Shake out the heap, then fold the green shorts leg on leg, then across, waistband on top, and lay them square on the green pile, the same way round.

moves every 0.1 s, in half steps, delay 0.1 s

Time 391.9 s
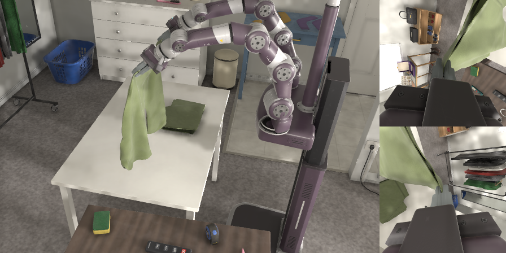C536 R470676660425564517437423513003e583632658 L451676580427567515565575487007e563631572

R504454502e498464499 L506452501e497464501
R504460502e498464499 L504458502e496464500
R504464502e498464499 L502462501e496464500
R504462502e498464499 L504462502e496464500
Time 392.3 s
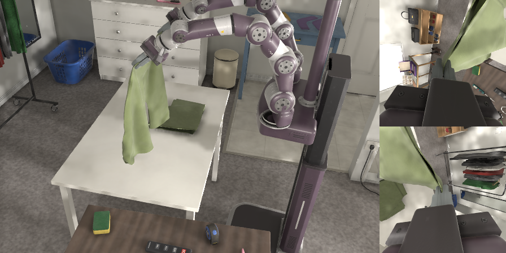C536 R470667660425564517437423513003e583624658 L452667580427567515565575487007e563623572

R504460502e500464500 L504458502e497464501
R506462501e498466499 L504462502e497466501
R504460500e498466499 L504460500e496466500
R504462502e498466499 L504462500e497466501
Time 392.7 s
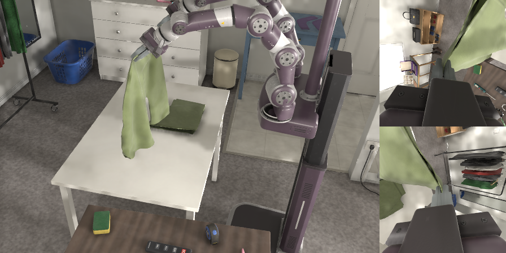C536 R470659660425564517437423513003e583617658 L451660580427567515565575487007e563616572

R504462502e497466501 L504460502e497464501
R504464502e497466501 L504462502e496466500
R504466502e498466499 L504466502e497466501
R504474502e497466501 L504474502e496466500
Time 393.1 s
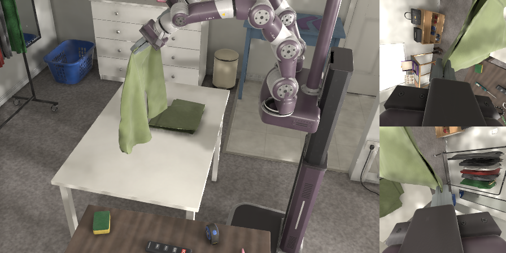C536 R470652660425564517437423513003e583609658 L451652580427567515565575487007e563608572

hold
hold
hold
hold
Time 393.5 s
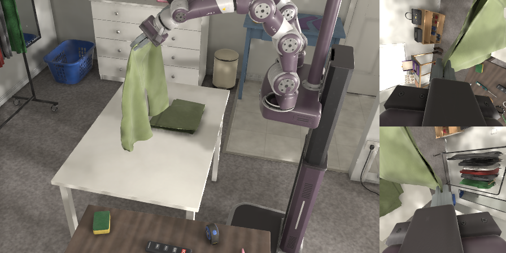C536 R470649660425564517437423513003e582605658 L451649580427567515565575487007e563604572

hold
hold
L506496501
hold
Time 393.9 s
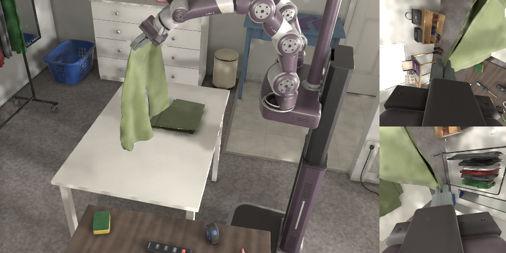C536 R470649660425564517437423513003e583605658 L451649580427567515565575487007e563604572

hold
L504496502
hold
hold
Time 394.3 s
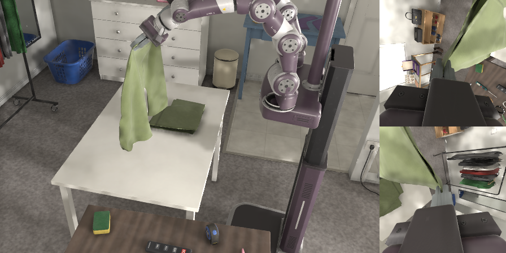C536 R470649660425564517437423513003e582605658 L452649580427567515565575487007e563604572

hold
hold
hold
hold
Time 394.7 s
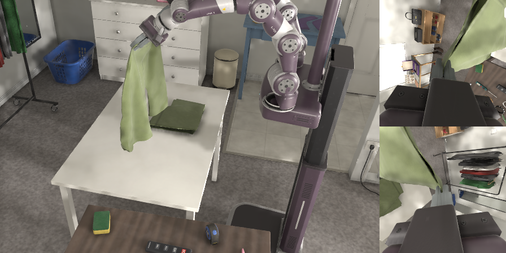C536 R470649660425564517437423513003e582605658 L451649580427567515565575487007e563604572

hold
hold
hold
hold
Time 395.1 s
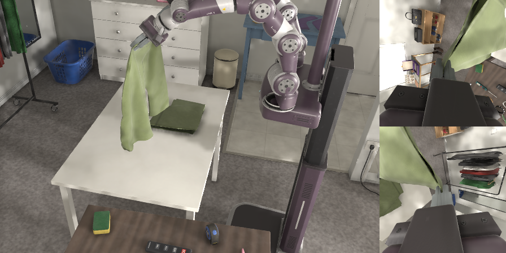C536 R470649660425564517437423513003e582605658 L451649580427567515565575487007e563604572

hold
hold
hold
hold
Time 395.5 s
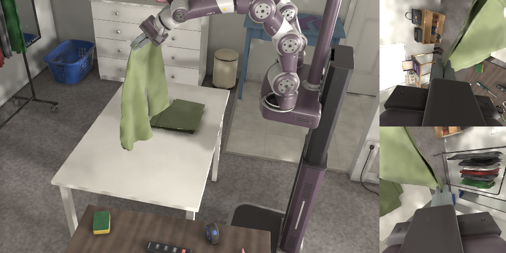C536 R470649660425564517437423513003e582605658 L451649580427567515565575487007e563604572

hold
hold
hold
hold
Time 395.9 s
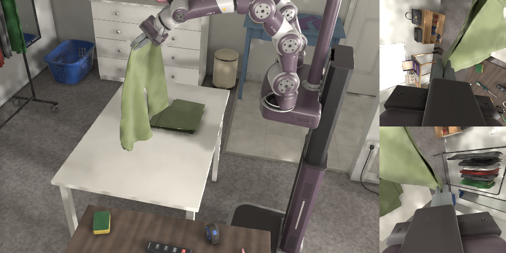C536 R470649660425564517437423513003e582605658 L451649580427567515565575487007e563604572

hold
hold
hold
hold
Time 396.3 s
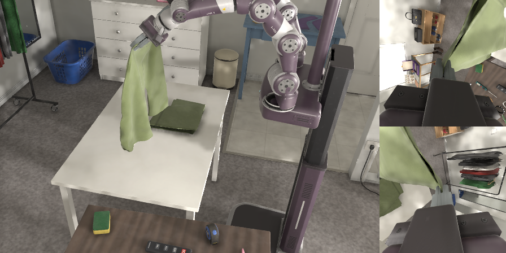C536 R470649660425564517437423513003e582605658 L451649580427567515565575487007e563604572

hold
hold
hold
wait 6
R505502509 L513500506498498499500
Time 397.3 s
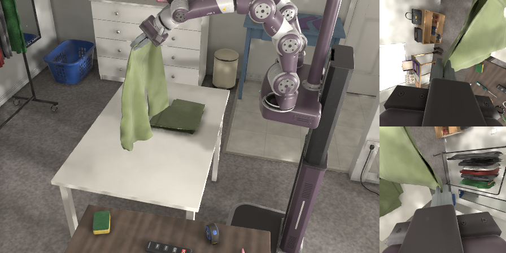C536 R470649660425564517437423513003e582605658 L451649580427567515565575487007e563604572

R504506515498496499500 L522506509498496499500
R503510523497494501500 L533510514500494500500
R502512527499492502500 L542514520500490500500
R501516529500490500500 L545514522500488500500
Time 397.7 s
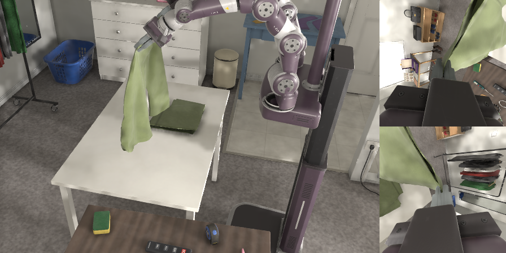C536 R470651663425564514437423512003e583605659 L456651582427567512566574489007e567603573

R499516528500490500500 L545516522501490498500
R499516528497490501500 L543516521501490498500
R498516525497490501500 L542516518501490498500
R498516525500490500500 L543516521501490498500e527490507
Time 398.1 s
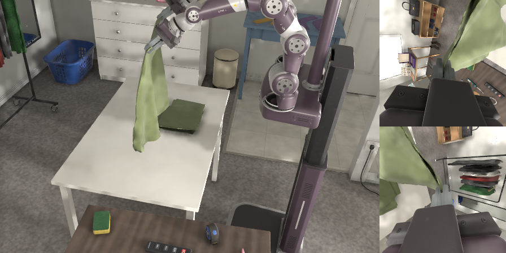C536 R469655669424564508436424508003e582605663 L464655586426567506567574494007e574601575

R499516523500492500500 L543514521498490499500e525488507
R498516521500492500500 L543516523498490499500e524490506
R498516521500492500500 L544516523501490498500e522496505
R498514521499490502500 L544516523501488498500e522496505
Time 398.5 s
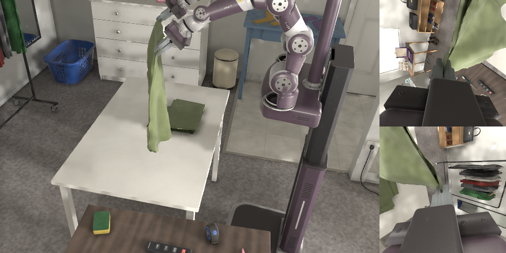C536 R467659673424565503435424504003e580605666 L473659591426568501568574499007e580599576

R498514521499490502500 L543516523501488498500e520496504
R498514521500490500500 L542514524501490498500e516496503
R497516518500492500500 L542514524501490498500e514496502
R497514516500492500500 L540514524500490500500e513496501
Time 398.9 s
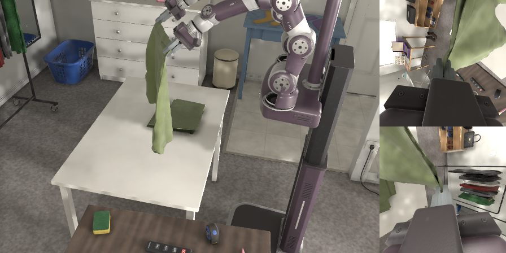C536 R466663678424565497435424500003e578608669 L481662596427568495568573504007e584598576

R497514516500492500500 L540514524500490500500e510496502
R499514517500490500500 L541514526503490499500e507496503
R499516517500490500500 L541516526503490499500e503496503
R498514514499492502500 L541516526501490498500e499496506
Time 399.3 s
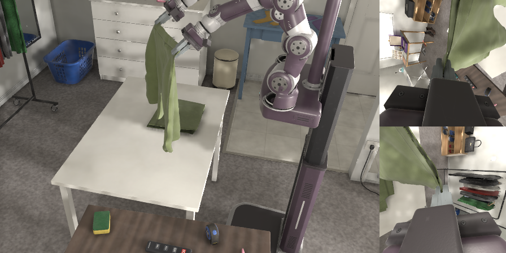C536 R465666681424565492435424496003e575610672 L489666601428568490568573509007e587597577

R498514514499492502500 L540516528501490498500e499494508
R499514513500492500500 L538516527501492498500e495496511
R500514511500490500500e489522515 L538516527500492500500e494494515
R501514513499490502500 L538516527500490500500e492494518
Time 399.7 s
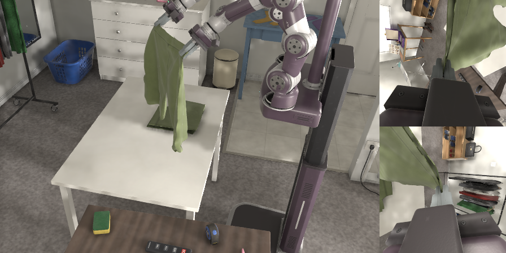C536 R464670684425565487436424492003e573612675 L497669607429569486567572514007e587596578

R502514512499492502500 L539518530501490498500e492498518
R502514512498492499500 L539516530501490498500e491498520
R502516512500492500500 L536516528501490498500e491502520
R502512510500492500500 L529512523501492498500e492502518
